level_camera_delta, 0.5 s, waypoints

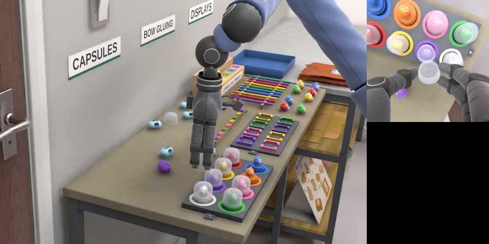R 76 576 1208, -2 100 -1, -14 -1 -99, 36, tips 0 -29 177, 15 29 178, -15 30 178. Base. Camera 1452, 2 37 93, 100 -5 0

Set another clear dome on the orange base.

R609498534501439499486t500508498i500495499m500494499
